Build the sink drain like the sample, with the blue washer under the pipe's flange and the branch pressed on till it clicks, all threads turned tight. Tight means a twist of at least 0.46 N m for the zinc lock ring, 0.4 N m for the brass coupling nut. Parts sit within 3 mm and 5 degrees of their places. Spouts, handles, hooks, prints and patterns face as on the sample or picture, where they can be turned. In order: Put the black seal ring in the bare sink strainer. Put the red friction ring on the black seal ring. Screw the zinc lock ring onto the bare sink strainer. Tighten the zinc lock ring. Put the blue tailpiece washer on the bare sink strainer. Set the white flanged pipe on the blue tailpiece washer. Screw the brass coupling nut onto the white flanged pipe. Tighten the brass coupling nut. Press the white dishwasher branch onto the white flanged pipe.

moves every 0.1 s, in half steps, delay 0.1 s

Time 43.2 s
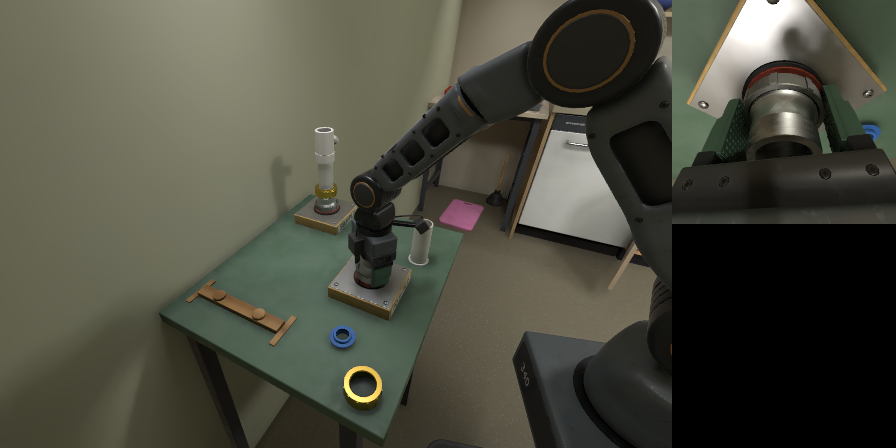C533 R517617380499600499528500404066e563509339

R503500500501612499500
R503500500501610499500
R503500497500610497500
R503500497500612497500
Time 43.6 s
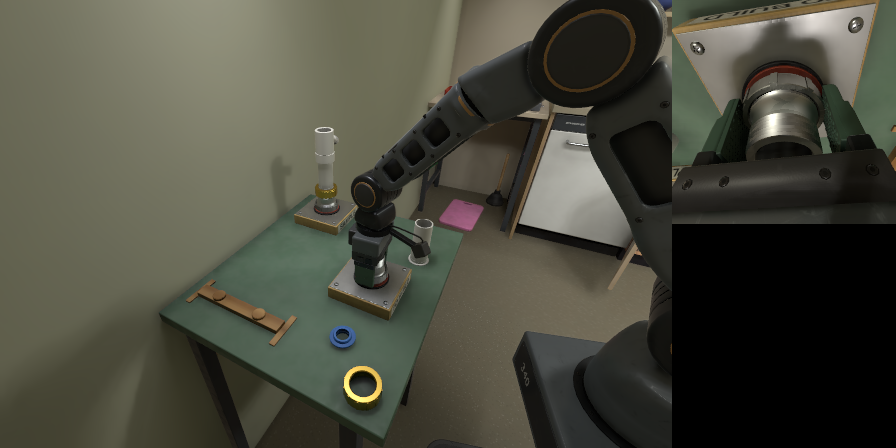C533 R517617380499600500448499415066e563509339

R503500497500612497500
R503500497500612497500
R503500497500612497500
R503500497500612497500
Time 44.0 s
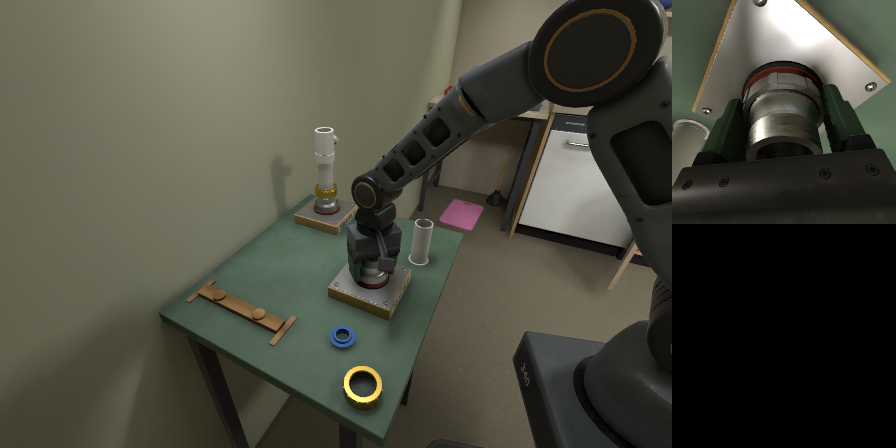C533 R517617380499600500402499481066e563509339

R503500497500612497500
R501500499500610497500
R500500497500612497500
R500500497499612499500
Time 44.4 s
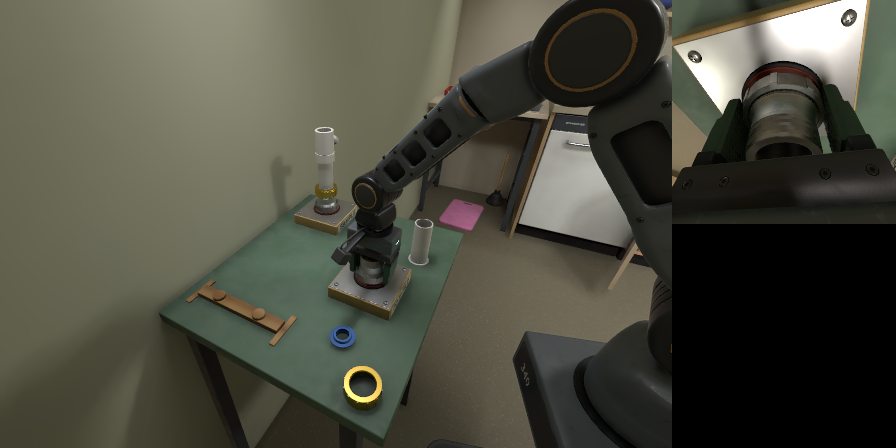C533 R517617380499600501420499560066e563509339

R500500497499612499500
R500500497499612499500
R500500497499610499500
R500500497499606499513
